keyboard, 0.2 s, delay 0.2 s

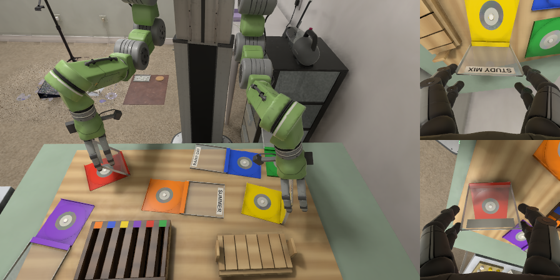R -327 550 436, -4 100 -2, 48 0 -88, 106, tips 18 -63 148, 18 59 148, -18 65 146, -18 -64 146. L 257 523 301, 40 91 -11, 26 0 96, 114, tips 18 64 147, 18 -65 147, -18 -59 148, -18 58 147. Base. Camera 662, 3 75 67, 100 -4 0

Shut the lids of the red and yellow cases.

R> a10 f21 s5 i2 l4 L> a22 f14 w7 i1 j1 x15
